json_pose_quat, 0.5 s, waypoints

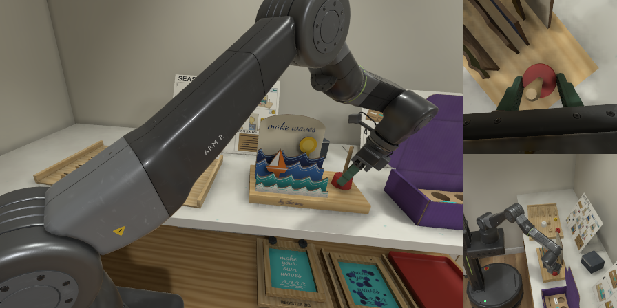R 509 -500 59, 23 34 -91, 83 -56 0, 49. Base. Camera -99 -218 377, 91 7 -41, 10 -99 5
{"arm": {"position": [0.509, -0.500, 0.059], "rotation": [0.100, -0.863, -0.460, -0.185], "gripper": 0.049}, "base": [0.000, 0.000, 0.000]}

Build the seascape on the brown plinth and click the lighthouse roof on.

{"arm": {"position": [0.509, -0.499, 0.055], "rotation": [0.099, -0.863, -0.460, -0.184], "gripper": 0.061}}
